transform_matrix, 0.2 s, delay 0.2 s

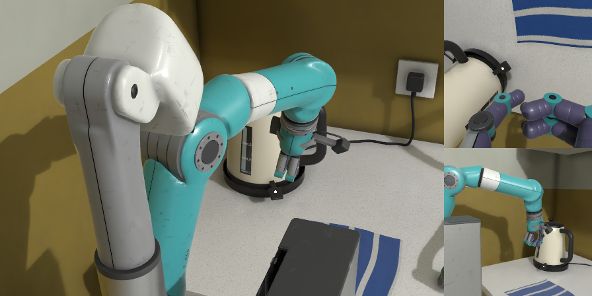R -17 -424 167, 20 -32 -93, -1 95 -33, 0, tips 0 0 123, 10 10 90, -10 9 91. Camera -286 480 815, 34 -77 -54, -93 -38 -5
matrix: -0.980 -0.007 0.197 -0.017 -0.070 0.946 -0.318 -0.424 -0.184 -0.325 -0.928 0.167; gripper: 0.000; thumb: 0.000 0.000 0.123; index: 0.010 0.010 0.090; middle: -0.010 0.009 0.091

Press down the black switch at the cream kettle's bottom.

done
